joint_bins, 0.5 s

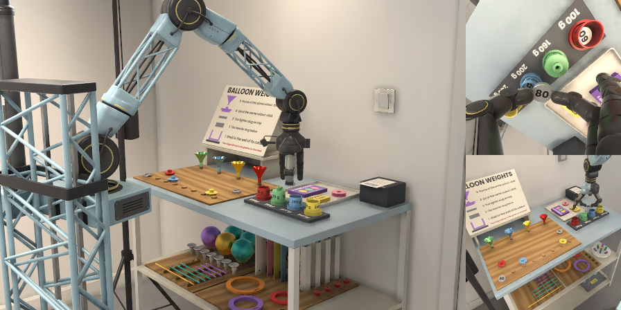R joints 31 30 -2 103 2 46 -61, 614 -347 99, 0 0 -100, 89 46 0, 27, tips 0 -28 159, 30 98 175, 0 22 161, -30 95 176. Torso joints 451. Camera -1037 -1296 584, 79 57 -20, 58 -81 -1

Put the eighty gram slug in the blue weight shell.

133 132 123 126 132 128 135 20 128 128 128 128 128 128 128 128 128 128 128 128 128
